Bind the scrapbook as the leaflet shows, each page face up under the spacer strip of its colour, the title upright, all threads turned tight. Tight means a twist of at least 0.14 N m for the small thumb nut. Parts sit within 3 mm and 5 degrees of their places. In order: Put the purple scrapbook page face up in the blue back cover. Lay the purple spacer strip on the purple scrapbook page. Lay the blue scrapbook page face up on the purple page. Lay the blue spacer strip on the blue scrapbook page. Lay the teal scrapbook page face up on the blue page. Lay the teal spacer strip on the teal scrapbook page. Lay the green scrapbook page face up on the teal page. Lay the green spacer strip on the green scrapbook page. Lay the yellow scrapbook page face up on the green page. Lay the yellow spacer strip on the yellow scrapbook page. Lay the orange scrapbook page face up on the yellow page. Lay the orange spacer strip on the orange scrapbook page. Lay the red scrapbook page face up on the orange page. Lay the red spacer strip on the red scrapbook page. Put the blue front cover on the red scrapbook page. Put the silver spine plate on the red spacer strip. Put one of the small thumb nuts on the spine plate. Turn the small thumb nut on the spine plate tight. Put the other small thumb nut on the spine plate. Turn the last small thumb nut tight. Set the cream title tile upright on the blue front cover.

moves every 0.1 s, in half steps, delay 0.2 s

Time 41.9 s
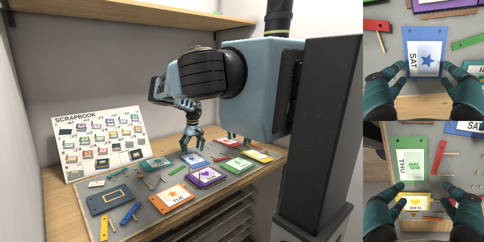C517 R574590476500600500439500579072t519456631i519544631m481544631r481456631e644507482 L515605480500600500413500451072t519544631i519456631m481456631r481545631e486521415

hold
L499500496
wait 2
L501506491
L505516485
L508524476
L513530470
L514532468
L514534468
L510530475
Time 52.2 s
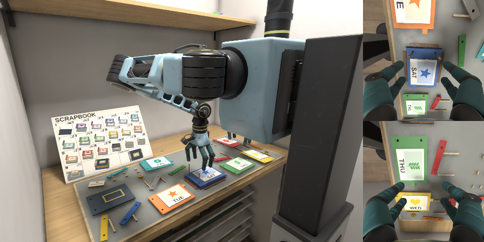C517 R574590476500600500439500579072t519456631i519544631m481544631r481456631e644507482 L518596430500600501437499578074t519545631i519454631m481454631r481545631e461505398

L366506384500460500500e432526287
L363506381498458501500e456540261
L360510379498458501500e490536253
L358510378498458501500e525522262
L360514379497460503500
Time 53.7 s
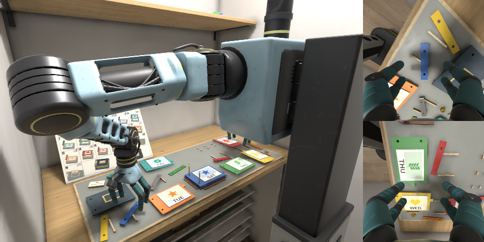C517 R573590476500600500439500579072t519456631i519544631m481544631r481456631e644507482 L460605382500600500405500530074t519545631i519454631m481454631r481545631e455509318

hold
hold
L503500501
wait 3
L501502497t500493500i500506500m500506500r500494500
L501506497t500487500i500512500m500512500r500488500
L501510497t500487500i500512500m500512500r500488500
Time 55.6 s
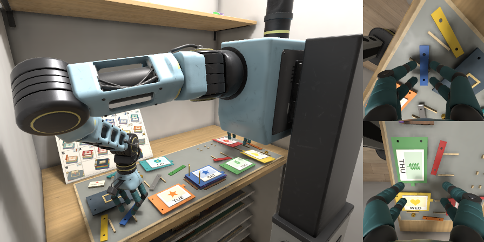C517 R573590476500600500439500579072t519456631i519544631m481544631r481456631e644507482 L459610382500600500405500530021t519518631i519481630m481481631r481519630e454510321

L501510496i500498501m500498501r500502501
L499510496
L499508498
L499506498
L501504497
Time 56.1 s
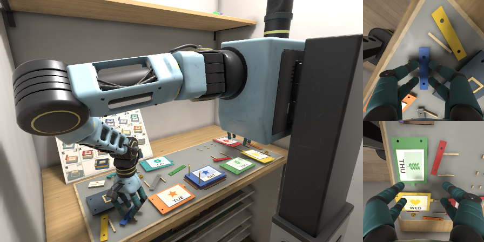C517 R573590476500600500439500579072t519456631i519544631m481544631r481456631e644507482 L459613381500600500405500530019t519518631i519483631m481483631r481517631e453510322

L501504497
hold
hold
hold
hold
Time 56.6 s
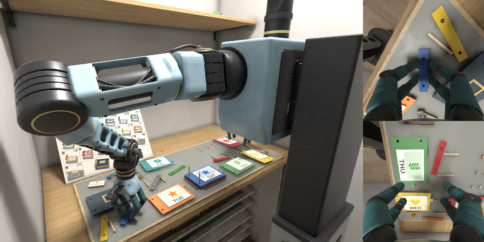C517 R573590476500600500439500579072t519456631i519544631m481544631r481456631e644507482 L459614381500600500405500530020t519518631i519482631m481482631r481518631e453510322

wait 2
Lt500495500i500505500m500505500r500495500
hold
Lt500495500i500505500m500505500r500495500
Lt500499499i500501499m500502499r500498499
Lt500495498i500508497m500509497r500491497
Lt500496498
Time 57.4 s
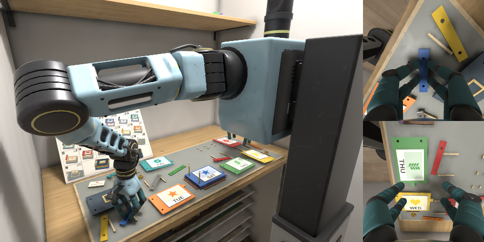C517 R573590476500600500439500579072t519456631i519544631m481544631r481456631e644507482 L459614381500600500405500530012t519514631i519486631m481485632r481515631e453510322

Lt500496499i500508498m500509497r500492497
Lt500497499i500506498r500494498
Lt500497499i500506497m500507497r500493497
Lt500496499i500507497m500508497r500492497
Lt500495498i500509496m500509496r500491496
Lt500494498i500510496m500510496r500489496
Lt500493497i500511495m500512495r500488495
L502494499i500512494m500513494r500487494
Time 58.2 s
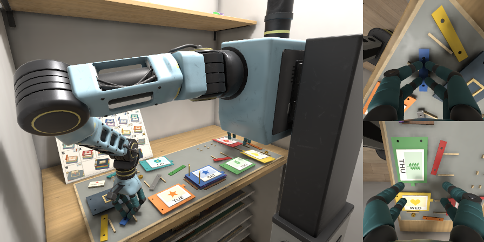C517 R573590476500600500439500579072t519456631i519544631m481544631r481456631e644507482 L459614381500600500405500530003t519510630i519491629m481491630r481510630e453510322

L502482499t500492496i500514493m500514493r500486493
L508462504500506500500t500491496i500515493m500515492r500484492
L517442511500518500500t500490496i500516492m500517492r500483492
L534438524500540500500t500489495i500517491m500518491r500482491
L556448540500566500500i500518491m500519490r500481490
L577462556500590500500t500488494i500520490m500520489r500480489
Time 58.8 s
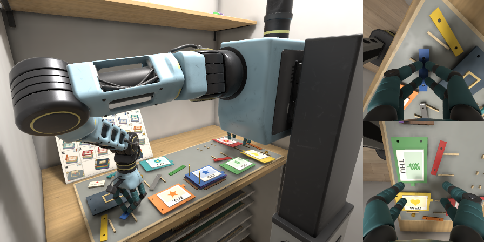C517 R573590476500600500439500579072t519456631i519544631m481544631r481456631e644507482 L460608382500600500407500535003t519510630i519491629m481491630r481510630e454509320

L592472569500610500500t500487494i500521489m500521488r500479488
L604478578500622500500t500486493i500522487m500522487r500478487
L609480581499628498500i500523487m500523487r500477487
L611480582500630500500t500485492i500524486m500524486r500476486
L611478582500630500500t500484492i500525485m500525485r500475485
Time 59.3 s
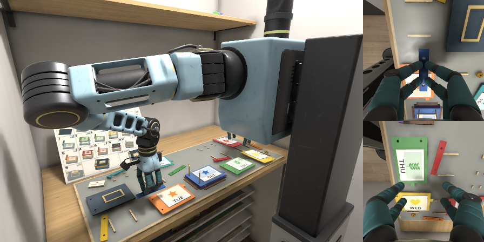C517 R573590476500600500439500579072t519456631i519544631m481544631r481456631e644507482 L476601395500600500449500586003t519510630i519491630m481491630r481510630e450511330

L613478581500630500500t500483491i500526484m500526484r500474484
L611478582499630498500i500527483m500527483r500473483
L605480576501624497500t500482490i500528482m500528482r500472482
L596482568501612497500t500481490i500529481m500529481r500471481
L579488555501592497500t500481489i500530480m500530480r500470480e532494610
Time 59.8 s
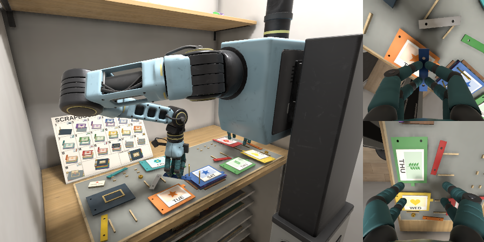C517 R573590476500600500439500579072t519456631i519544631m481544631r481456631e644507482 L498597411499600499537501593003t519510630i519491630m481491630r481510630e446514361

L557496541502568499500
L536502525502542499500
L519502510502522499500
hold
hold
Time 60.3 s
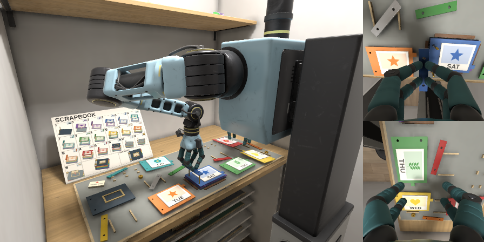C517 R574590476500600500439500579072t519456631i519544631m481544631r481456631e644507482 L512596421499600500580501561003t519510629i519491630m481491630r481510630e451514382

hold
hold
hold
hold
L499500496
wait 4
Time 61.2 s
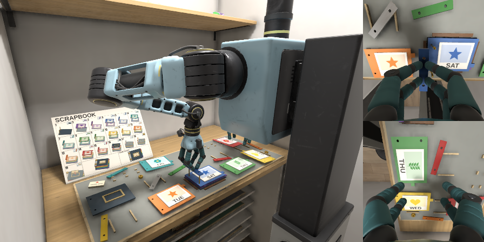C517 R574590476500600500439500579072t519456631i519544631m481544631r481456631e644507482 L512596421500600500581500559003t519510629i519491630m481491630r481510630e452514383

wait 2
L501500502
L502500506
L503500509
L504498511
L505498513
L505498513
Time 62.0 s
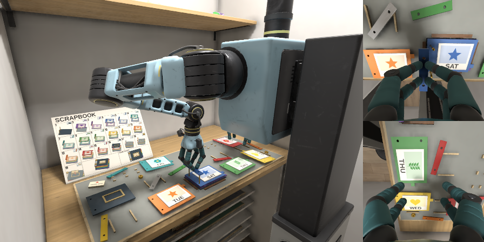C517 R574590476500600500439500579072t519456631i519544631m481544631r481456631e644507482 L512596423500600500581500559003t519510629i519491630m481491630r481510630e452514383

L505498513
L504498511
L504500511
L504500511
L505500513
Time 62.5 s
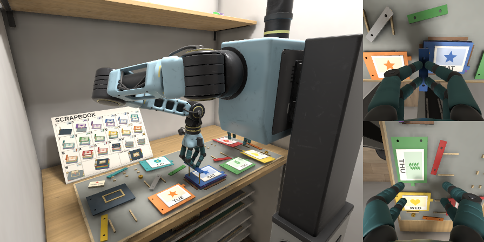C517 R574590476500600500439500579072t519456631i519544631m481544631r481456631e644507482 L513596426500600500581500559003t519510629i519491630m481491630r481510630e453514386

L505498513
L503502509
L501508504
L500512500
L499514498
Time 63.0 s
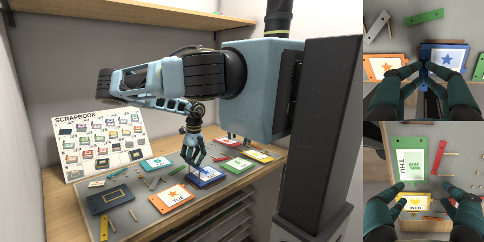C517 R574590476500600500439500579072t519456631i519544631m481544631r481456631e644507482 L514596428500600500581500559003t519510629i519491630m481491630r481510630e454514388

L499514498
L499514498
L501516497
L501516497
L501516496
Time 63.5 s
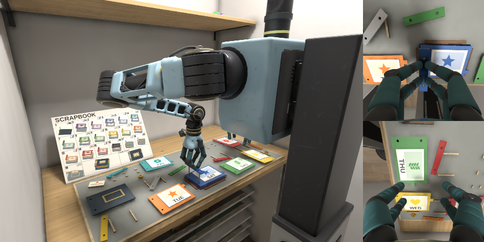C517 R574590476500600500439500579072t519456631i519544631m481544631r481456631e644507482 L514599429500600500581500559003t519510629i519491630m481491630r481510630e455516388

L499514496
L499514498
L499514498
L499514498
L501514497
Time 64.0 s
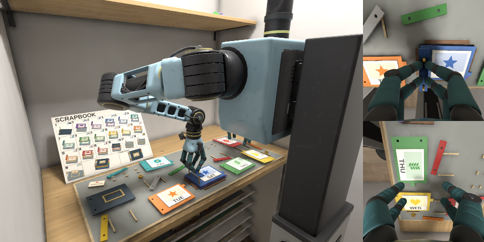C517 R574590476500600500439500579072t519456631i519544631m481544631r481456631e644507482 L514602428500600500581500559003t519510629i519491630m481491630r481510630e455518388

L501514497
L501514497
L499516498
L499516498
L499514498
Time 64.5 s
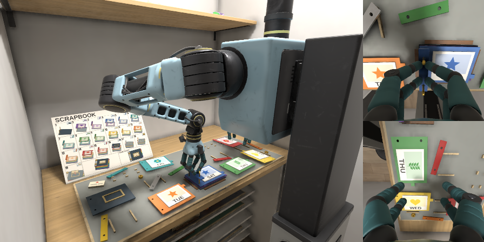C517 R574590476500600500439500579072t519456631i519544631m481544631r481456631e644507482 L514605428500600500581500559003t519510629i519491630m481491630r481510630e456519389

L499514498
L501514497
L501514497
L499514498
L499514498
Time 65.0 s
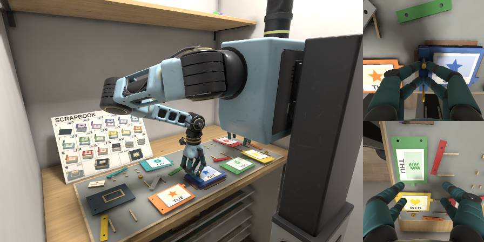C517 R574590476500600500439500579072t519456631i519544631m481544631r481456631e644507482 L514608428500600500581500559003t519510629i519491630m481491630r481510630e457521389

L499514498
L501514497
L501510497
L499508498
hold
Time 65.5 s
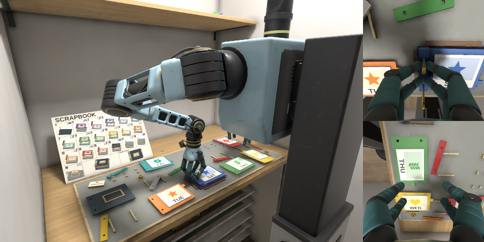C517 R574590476500600500439500579072t519456631i519544631m481544631r481456631e644507482 L514611428500600500581500559003t519510629i519491630m481491630r481510630e457523389

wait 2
L499498496500500500500t500483491i500527483m500527483r500473483
Lt500493497i500513493m500513493r500486493
Lt500506501i500496500m500496500r500504500
L501496497t500510501i500489501m500489501r500510501
L501490497t500511502i500487502m500487502r500512502
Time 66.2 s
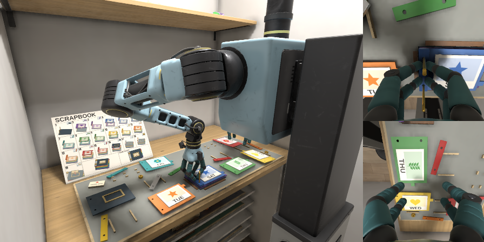C517 R574590476500600500439500579072t519456631i519544631m481544631r481456631e644507482 L514612428500600500581500559003t519510629i519491630m481491630r481510630e457523389

L501484497t500506501i500491501m500491501r500508501
L499472498i500497501m500497501
L499460498
L499436498
L498418501500498500500e489454498
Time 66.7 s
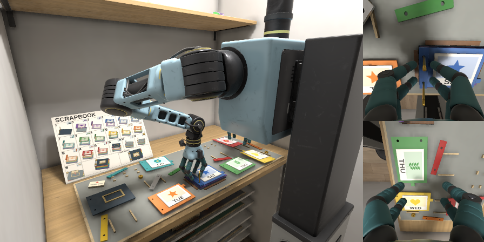C517 R574590476500600500439500579072t519456631i519544631m481544631r481456631e644507482 L514609428500600500581500559024t519520631i519480631m481480631r481520631e457522389

L491422505500490500500
L478438516500478500500
L451466536500454500500
L424486561500430500500
L395500581501404502500
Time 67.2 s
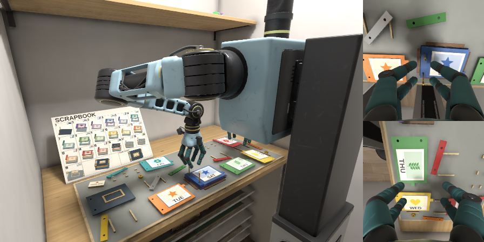C517 R574590476500600500439500579072t519456631i519544631m481544631r481456631e644507482 L512595430500600500576500565024t519520631i519480631m481480632r481520631e454515387

L377504596503384501500
L365508605503372503500
L360510608504368505500
L368520601504376505500e524516538
L383530590504390505500
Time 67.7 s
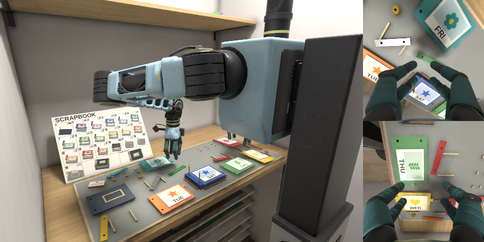C517 R574590476500600500439500579072t519456631i519544631m481544631r481456631e644507482 L490595448499600500516500599024t519520631i519480631m481480632r481520631e453515385

L410536570503416503500
L438536547503440503500
L465526527503466503500
L483516512
hold
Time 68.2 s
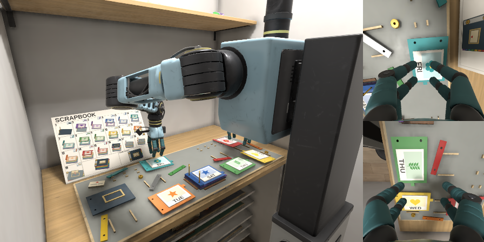C517 R574590476500600500439500579072t519456631i519544631m481544631r481456631e644507482 L470602464498600499453500588024t519520631i519480631m481480632r481520631e459519393

L497502499501498502500
hold
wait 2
L499508498t500512500i500488500m500488500r500511500
L500518500t500523500i500476500m500476500r500523500
L498528501498500501500t500521500i500478500r500522500
